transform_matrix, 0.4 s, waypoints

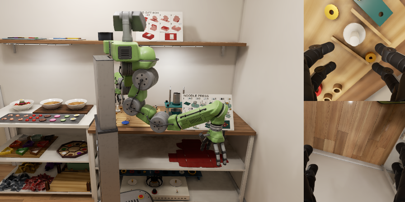R 378 -422 927, 0 0 -100, 0 100 0, 126, tips 18 -74 147, 18 74 147, -18 74 147, -18 -74 147. L 92 729 882, 0 0 -100, -33 94 0, 63, tips 18 40 146, 18 -39 146, -18 -39 146, -18 39 147. Base. Camera -233 -1230 1522, 31 90 -30, 95 -32 1
right matrix: -1.000 0.000 -0.002 0.378 0.000 1.000 0.000 -0.422 0.002 0.000 -1.000 0.927; gripper: 0.126; thumb: 0.018 -0.074 0.147; index: 0.018 0.074 0.147; middle: -0.018 0.074 0.147; ring: -0.018 -0.074 0.147
left matrix: -0.945 -0.328 -0.001 0.092 -0.328 0.945 0.002 0.729 0.000 0.002 -1.000 0.882; gripper: 0.063; thumb: 0.018 0.040 0.146; index: 0.018 -0.039 0.146; middle: -0.018 -0.039 0.146; ring: -0.018 0.039 0.147
base: 0.000 0.000 0.000

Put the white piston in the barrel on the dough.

right matrix: -1.000 0.000 -0.002 0.378 0.000 1.000 0.001 -0.422 0.002 0.001 -1.000 0.926
left matrix: -0.945 -0.328 -0.001 0.091 -0.328 0.945 0.001 0.728 0.000 0.001 -1.000 0.870; gripper: 0.051; thumb: 0.018 0.031 0.146; index: 0.018 -0.031 0.147; middle: -0.018 -0.031 0.146; ring: -0.018 0.031 0.147
